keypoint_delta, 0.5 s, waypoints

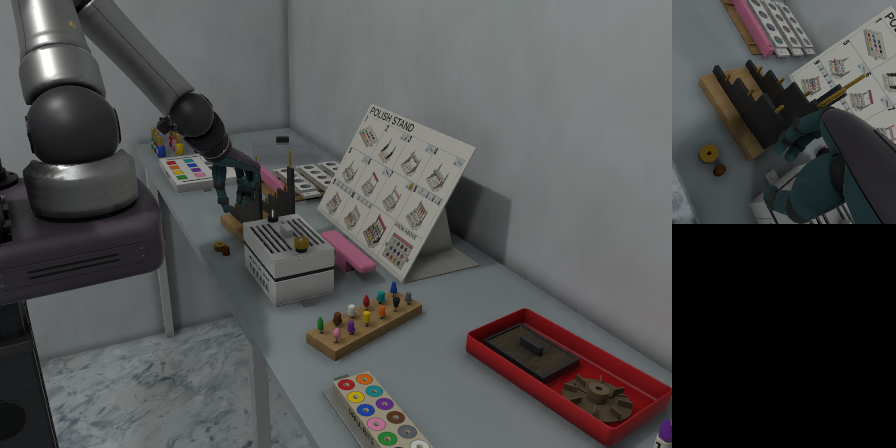R -205 465 1166, 1 100 0, 53 0 85, 34, tips 15 22 124, 24 71 125, 6 71 125, -10 40 66, -22 39 59. Base. Camera 599, 0 40 92, 100 -1 0

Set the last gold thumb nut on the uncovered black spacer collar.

R452580552511500500484500502t500500500i499499500m500500501r500500500l501500499 B500500500
